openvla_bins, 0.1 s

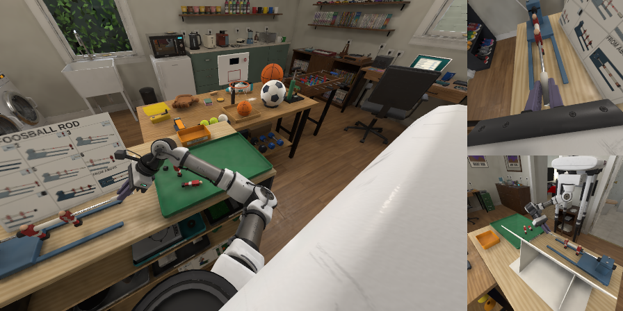R -383 133 533, -71 70 12, -49 -60 63, 14. Base. Camera 556, 0 -73 -68

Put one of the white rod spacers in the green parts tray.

140 124 133 128 129 129 0 128 128 128
